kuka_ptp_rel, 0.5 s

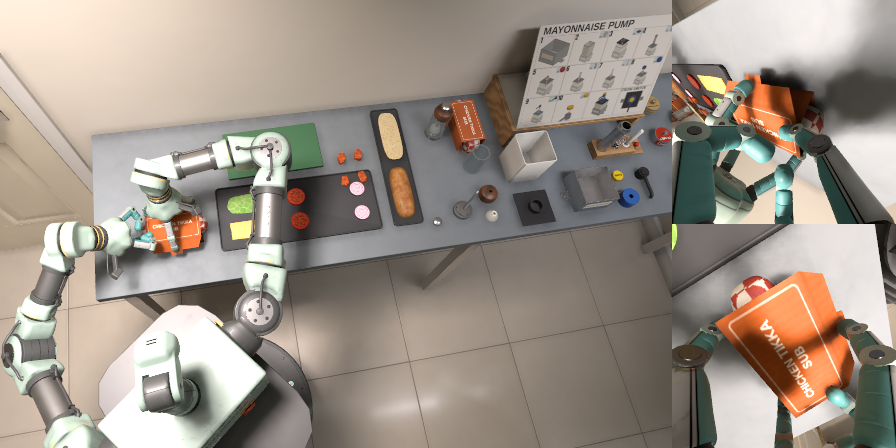R joints 102 56 -101 115 -109 103 122, 416 -264 42, -12 9 -99, 12 99 7, 128, tips 0 -73 148, 63 37 148, -61 35 149. L joints 66 -2 -56 90 -134 105 123, 428 -198 68, -16 -60 -78, 21 76 -62, 10, tips 0 2 147, 16 -10 108, -17 -9 108. Torso joints 248. Base. Camera -150 -101 1374, 17 -32 -93, -75 -65 9

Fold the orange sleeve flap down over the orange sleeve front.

R: PTP_REL {A1 0.61, A2 -0.24, A3 -0.52, A4 3.84, A5 -4.67, A6 -0.36, A7 4.60}
R: GRIP(120.7)
R: SET_thumb({thumb_x 0.0, thumb_y 3.5, thumb_z 0.6})
R: SET_index({index_x -2.7, index_y -2.0, index_z 0.1})
R: SET_middle({middle_x 2.2, middle_y -0.8, middle_z 0.1})
L: GRIP(16.5)
L: SET_thumb({thumb_x 0.0, thumb_y -1.5, thumb_z 0.5})
